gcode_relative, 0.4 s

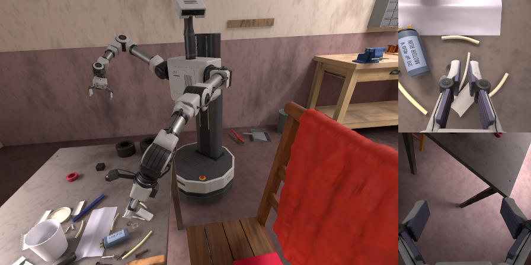R 512 -333 882, 42 66 -63, 90 -19 39, 96. L 814 390 710, 43 -30 -85, -69 -72 -9, 11. Camera 974 845 1220, -66 -58 -48, -64 77 -4

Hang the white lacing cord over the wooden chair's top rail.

T2 G91 G1 X0.4 Y0.7 Z-8.9
